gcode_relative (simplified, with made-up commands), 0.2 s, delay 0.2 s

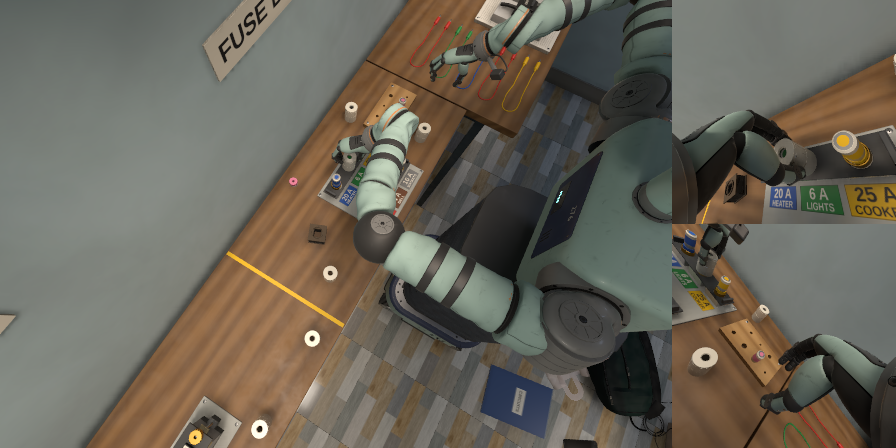R 426 -299 151, 0 0 -100, 99 16 0, 47, tips 12 10 105, 18 69 106, 3 69 106. L 547 0 74, 0 0 -100, -87 -49 0, 31, tips 13 -15 105, 18 -59 106, 4 -59 106. Base. Camera 370 397 860, 14 -27 -95, -86 -51 2

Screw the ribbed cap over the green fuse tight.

T1 G91 G1 X0.2 Y0.3 Z0.0 A0.0 B0.0 C0.0 S47.0
T2 G91 G1 X-1.0 Y-0.3 Z0.0 A-0.2 B-0.1 C-24.1 S13.8
T2 M100 (middle) -0.2 1.7 0.5
